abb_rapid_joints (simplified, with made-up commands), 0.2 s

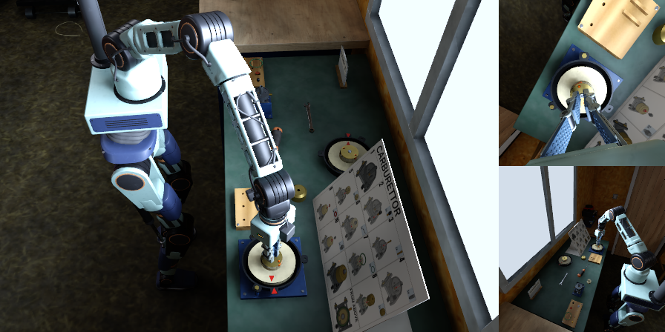R joints 46 54 -20 76 21 52 154, 356 -506 84, 1 0 -100, 70 71 1, 9. Torso joints 443. Camera 252 -1069 1160, 6 62 -78, 99 -10 -1
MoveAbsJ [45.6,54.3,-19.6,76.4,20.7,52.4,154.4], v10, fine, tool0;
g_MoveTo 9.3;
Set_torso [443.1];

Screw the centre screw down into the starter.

MoveAbsJ [44.8,54.2,-20.6,76.8,21.6,52.1,164.4], v20, fine, tool0;
g_MoveTo 0.0;
